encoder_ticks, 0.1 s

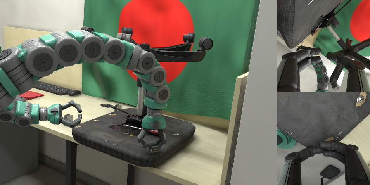R joints 23 19 7 13 -7 24 25, 649 -584 79, 1 0 -100, 55 -84 0, 0, tips 0 -8 126, 12 0 126, -12 3 128. L joints -9 17 -29 29 5 -30 -101, 680 -235 153, 58 -82 1, 58 42 70, 11, tips 0 15 130, 12 -13 131, -12 -14 131. Camera -406 -931 591, 90 36 -25, 38 -92 7
2313,2265,2123,2192,1966,2319,2329,0,0,-8,126,12,0,126,-12,3,128,1942,2238,1715,2382,2108,1703,900,11,0,15,130,12,-13,131,-12,-14,131

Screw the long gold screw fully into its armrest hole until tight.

2302,2268,2130,2188,1963,2321,2673,0,0,-9,128,12,6,129,-12,6,129,1943,2238,1715,2382,2108,1703,899,11,0,15,130,12,-14,131,-12,-14,131
